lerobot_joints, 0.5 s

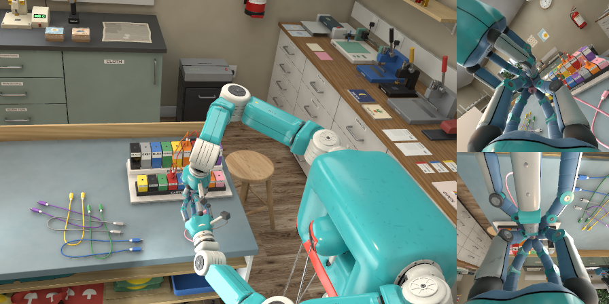R joints 87 63 -75 112 88 -109 109, 426 -306 235, 3 -41 -91, 73 -61 30, 6, tips 0 -14 123, 14 0 122, 0 5 119, -7 0 119. L joints 67 -2 -79 58 -137 -30 -66, 424 -279 218, 7 -96 25, -100 -8 0, 8, tips 0 10 123, 12 0 123, 0 -12 124, -12 0 123. Torso joints 514. Base. Camera 670 744 1123, -26 -79 -56, -97 23 12
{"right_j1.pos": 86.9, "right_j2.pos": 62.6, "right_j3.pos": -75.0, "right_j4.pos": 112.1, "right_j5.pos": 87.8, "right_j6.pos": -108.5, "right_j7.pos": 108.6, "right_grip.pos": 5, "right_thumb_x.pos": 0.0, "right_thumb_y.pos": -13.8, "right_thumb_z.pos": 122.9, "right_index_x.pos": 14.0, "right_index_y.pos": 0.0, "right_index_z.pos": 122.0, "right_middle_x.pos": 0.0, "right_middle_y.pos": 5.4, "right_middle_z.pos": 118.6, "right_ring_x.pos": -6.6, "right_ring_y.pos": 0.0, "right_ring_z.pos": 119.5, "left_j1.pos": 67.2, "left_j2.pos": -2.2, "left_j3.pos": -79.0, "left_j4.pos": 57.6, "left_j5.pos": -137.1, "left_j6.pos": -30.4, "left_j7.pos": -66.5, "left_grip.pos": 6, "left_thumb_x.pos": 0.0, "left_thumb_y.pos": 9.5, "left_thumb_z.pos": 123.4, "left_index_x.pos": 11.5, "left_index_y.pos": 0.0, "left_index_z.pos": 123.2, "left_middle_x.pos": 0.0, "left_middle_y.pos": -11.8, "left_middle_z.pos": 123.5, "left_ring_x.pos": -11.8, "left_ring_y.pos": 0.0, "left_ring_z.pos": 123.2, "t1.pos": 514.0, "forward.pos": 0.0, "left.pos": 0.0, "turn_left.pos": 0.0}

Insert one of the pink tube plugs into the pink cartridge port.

{"right_j1.pos": 86.9, "right_j2.pos": 62.5, "right_j3.pos": -75.1, "right_j4.pos": 112.0, "right_j5.pos": 87.8, "right_j6.pos": -108.6, "right_j7.pos": 108.6, "right_grip.pos": 17, "right_thumb_x.pos": 0.0, "right_thumb_y.pos": -19.0, "right_thumb_z.pos": 122.9, "right_index_x.pos": 19.1, "right_index_y.pos": 0.0, "right_index_z.pos": 123.1, "right_middle_x.pos": 0.0, "right_middle_y.pos": 19.6, "right_middle_z.pos": 122.8, "right_ring_x.pos": -18.8, "right_ring_y.pos": 0.0, "right_ring_z.pos": 122.7, "left_j1.pos": 67.3, "left_j2.pos": -2.2, "left_j3.pos": -79.0, "left_j4.pos": 57.4, "left_j5.pos": -137.0, "left_j6.pos": -30.5, "left_j7.pos": -66.4, "left_grip.pos": 0, "left_thumb_x.pos": 0.0, "left_thumb_y.pos": 0.4, "left_thumb_z.pos": 118.9, "left_index_x.pos": -0.3, "left_index_y.pos": 0.0, "left_index_z.pos": 116.7, "left_middle_x.pos": 0.0, "left_middle_y.pos": 0.3, "left_middle_z.pos": 116.2, "left_ring_x.pos": 0.2, "left_ring_y.pos": 0.0, "left_ring_z.pos": 116.7, "t1.pos": 514.0, "forward.pos": 0.0, "left.pos": 0.0, "turn_left.pos": 0.0}
